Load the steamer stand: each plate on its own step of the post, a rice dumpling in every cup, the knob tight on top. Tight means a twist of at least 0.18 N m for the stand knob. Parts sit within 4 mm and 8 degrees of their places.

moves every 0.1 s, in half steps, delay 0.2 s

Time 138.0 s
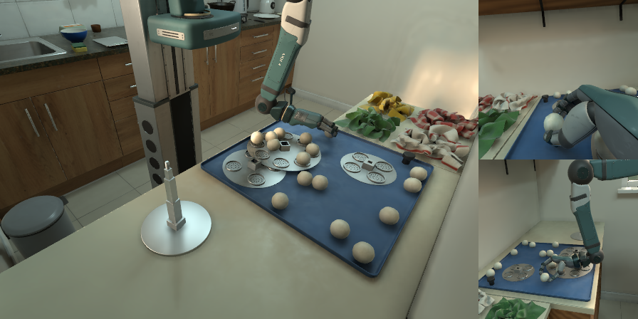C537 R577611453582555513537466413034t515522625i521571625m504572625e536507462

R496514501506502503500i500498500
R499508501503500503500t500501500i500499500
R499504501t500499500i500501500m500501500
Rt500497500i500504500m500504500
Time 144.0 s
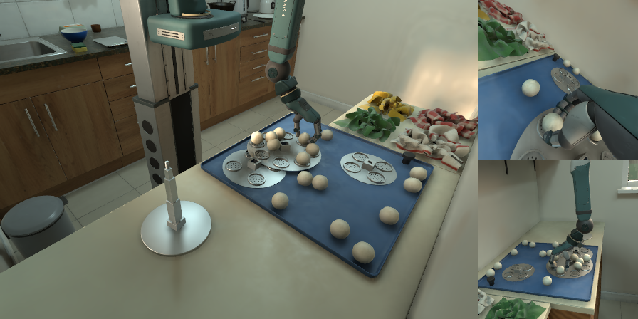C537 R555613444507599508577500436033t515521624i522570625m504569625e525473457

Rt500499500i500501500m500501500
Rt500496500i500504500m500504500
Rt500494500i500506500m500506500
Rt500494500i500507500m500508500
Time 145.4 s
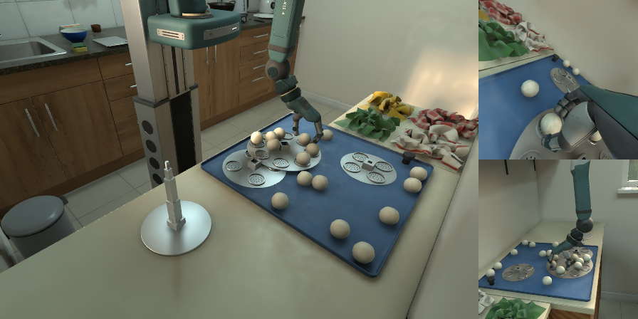C537 R555610444506599508577500436048t515515625i522578625m504578625e524470458

R459462511496510484500
R436486519497516479500
R423502523495516477500
R421510521494514481500
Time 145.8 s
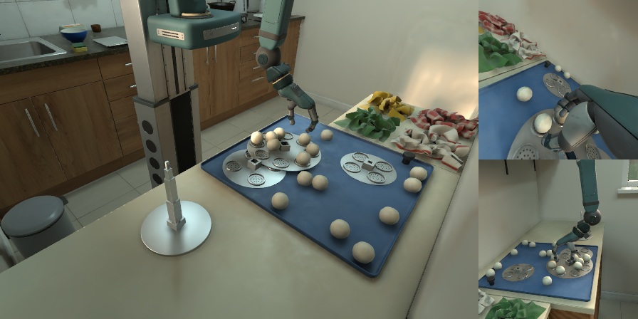C537 R546602447518598505571491430048t515515625i522578625m504578625e521465457

R439514516496510490500
R461514511499506496500
R481510506
hold
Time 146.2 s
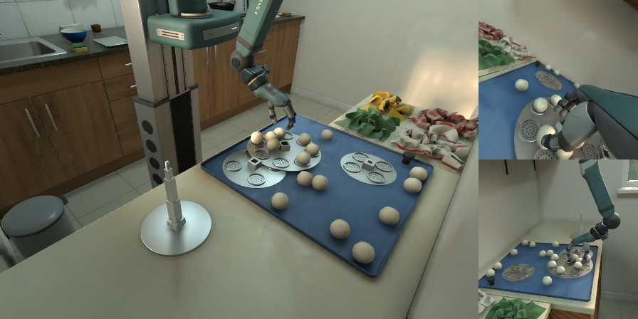C537 R534604450527596500564483425048t515515625i522578625m504578625e523475451

R497502500
hold
R500502500
R503514497
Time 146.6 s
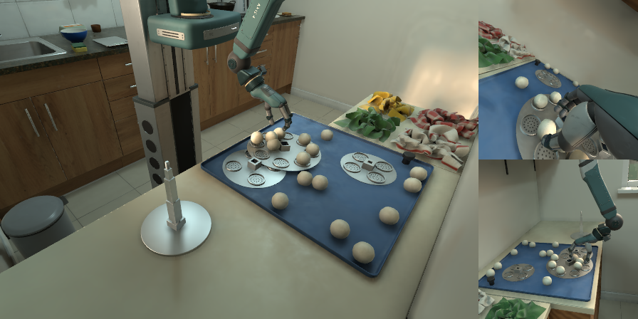C537 R533604451527596500564483425048t515515625i522578625m504578625e523477451

R504526496t500506500i499495500m500495500
R502532496
R502532496t500506500
R500520497t500505499i500496500m500496500
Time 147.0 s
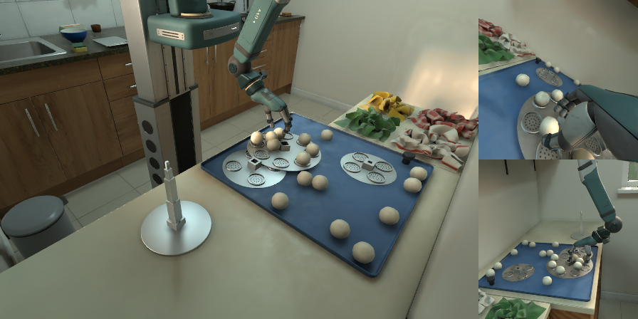C537 R533609450527596500564483425041t515519625i521575625m504575625e524482449

R501506499t500499500i500496501m500496501
Ri500501500m500496500
Rt500501500i501500500m500501500
Rt500506499i500499499m500501499
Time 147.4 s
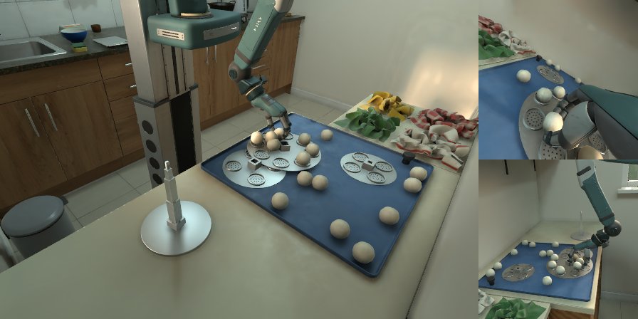C537 R534612450527596500564482425037t515519624i521572626m504571626e525484449

Rt500505499m500500499
R500498500i500497500m500499500
R500486500500498503500
R501476501497494506500
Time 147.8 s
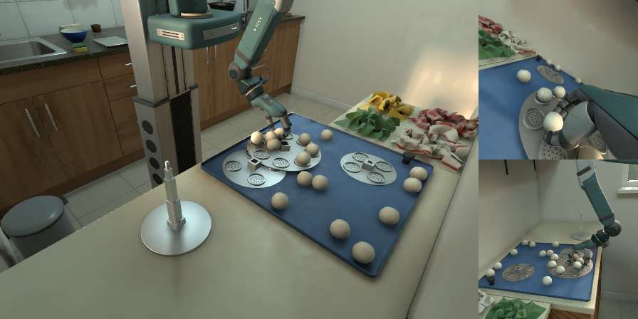C537 R534612450527596500564483425036t515522624i521573625m504572625e525484449

R506480503491484511500t500503500m500498500
R510490505488476517500
R510496507487474518500
R508498506487474518500
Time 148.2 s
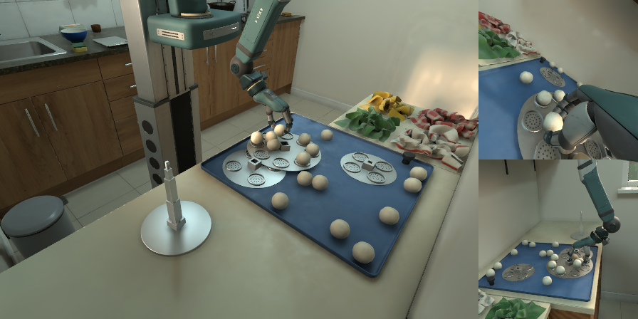C537 R534608450519598497573484433035t515522624i521572626m504571625e524477452

R508496506485472516500t501504499i500497499
R510496507484472515500
R510498507482472513500
R507498507482472513500
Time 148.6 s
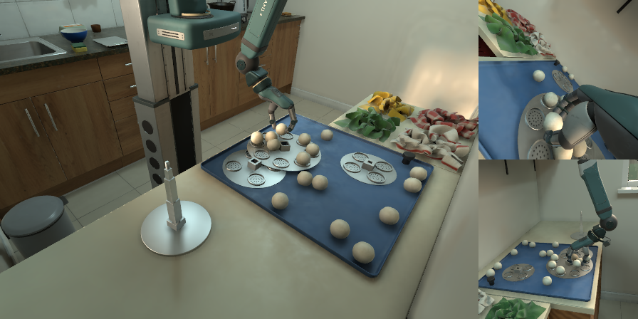C537 R536607451508599488587487452034t515522624i521571625m504571625e524473455

R507498507481472512500
R507498507483472511500
R507500507481472509500
R507500507480472508500
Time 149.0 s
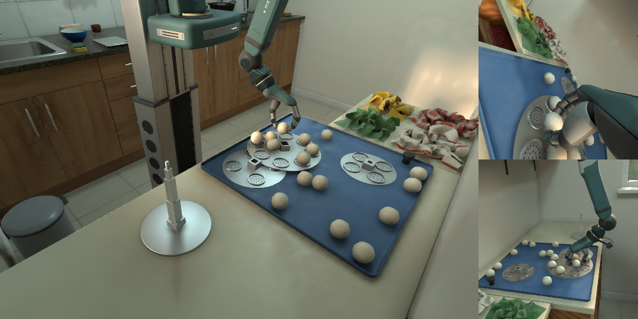C537 R537607452502597475596491473033t515523624i522571625m504571625e526472458

R505498509479472506500
R505498509479472506500
R505500509479474506500
R505500509477474505500
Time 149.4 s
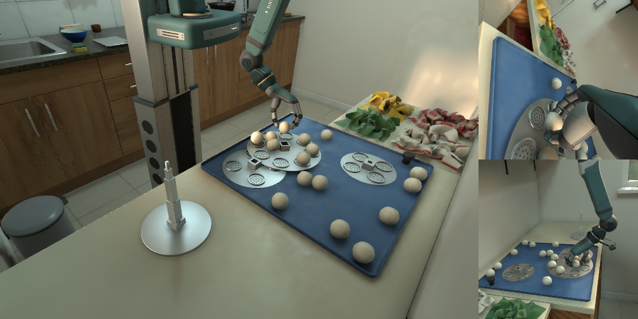C537 R538607453504592460600494495033t515523624i522571625m504571625e528473461

R505500509474474502500
R504500507476474500500
R504502507476476500500
R504504507475478499500
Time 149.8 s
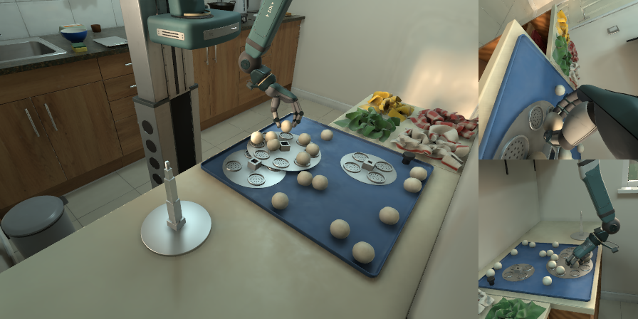C537 R540606454511583445599497516033t516523624i522571625m504570625e530477463

R503514506482484498500
R503522503490492498500
R501516501
R500506500499498501500t499503500m500498499
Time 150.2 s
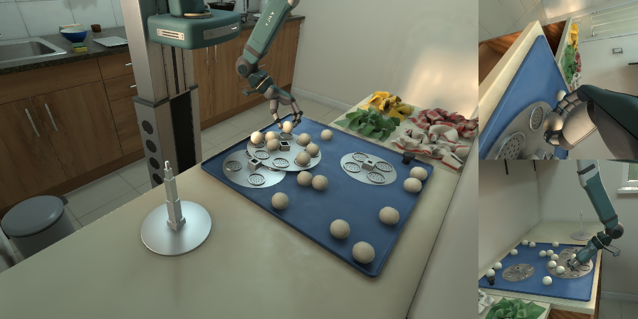C537 R541609455519575436596500528033t516523624i522571625m504570625e534485464

R499500501
hold
hold
hold
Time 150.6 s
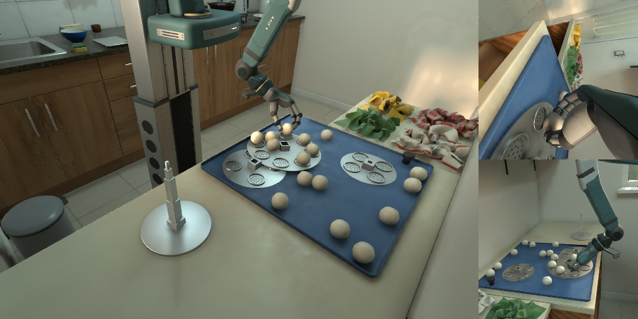C537 R541609455519574436596501529033t515523624i522571625m504570625e534485464

R500506500497498497500
R499514501494496497500
R499516501493496498500
R499516501493496498500t500502500m500499500
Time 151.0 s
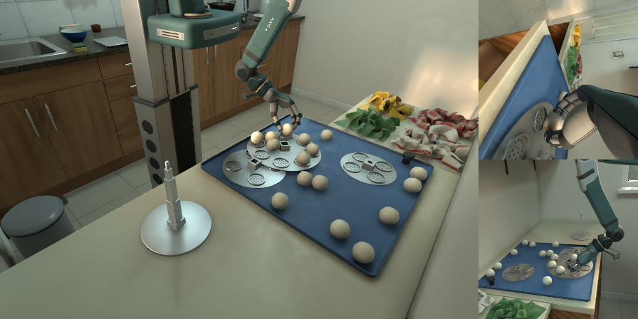C537 R541611455521573435595500530033t515523624i522571625m504570625e535488464

R501510501t500501500i500499500m500499500
R501504501t500499500i500501500m500501500
R500502500t500497500i500504500m500504500
Rt500495500i500506500m500506500
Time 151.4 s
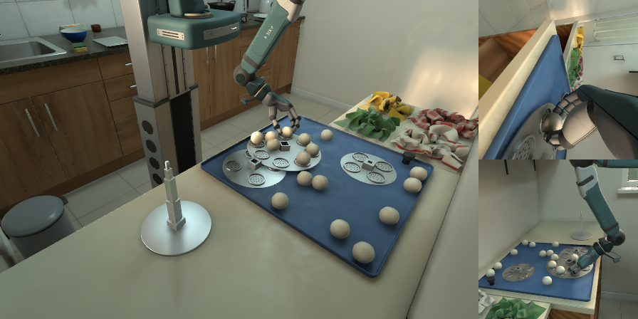C537 R541613455523571433595500532034t515522624i522571625m504570625e535492464

Rt500493500i500507500m500508500
Rt500495500i500504500
Rm500503500
hold
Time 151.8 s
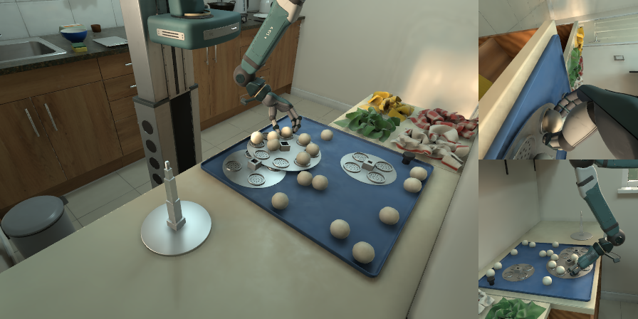C537 R541613455523571433595500532047t514516624i522578625m504578625e535492464

hold
Rt501500500
R500494500
R500478500
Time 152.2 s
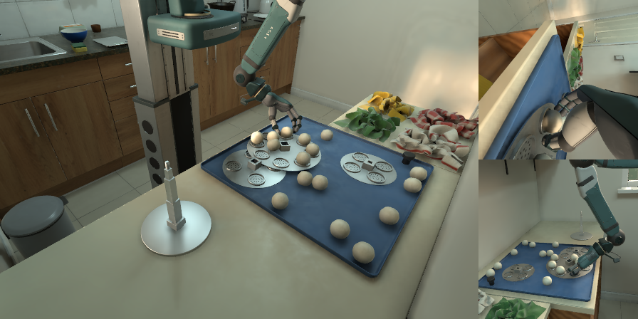C537 R541613455523571433595500532048t515515624i522578625m504579625e535492464

R497466497503504500500
R490464493511512498500
R486470488519520496500
R484484485521524497500
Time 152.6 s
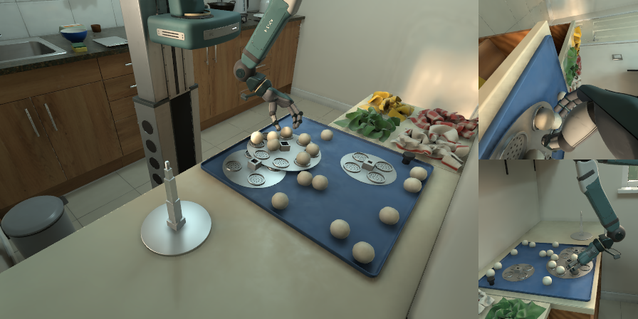C537 R540607455520573435596498528048t515515624i522578625m504579625e533485463

R482494484521526494500
R481496482521526494500
R479496484520526492500
R479496484520526489500
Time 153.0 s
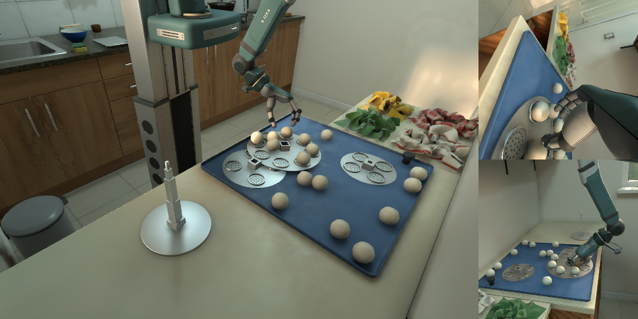C537 R536605452512582445599491509048t515515624i522578625m504579625e530480459

R481496485520528489500
R482496484520528489500
R481496482517526489500
R479498484516526488500
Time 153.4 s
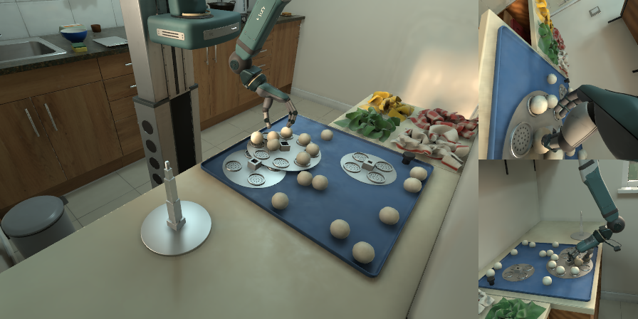C537 R532605449509590456598484486048t515515624i522578625m504579625e526479454

R479498484516528485500
R479496484515528484500
R478498485513526485500
R481498488510520488500
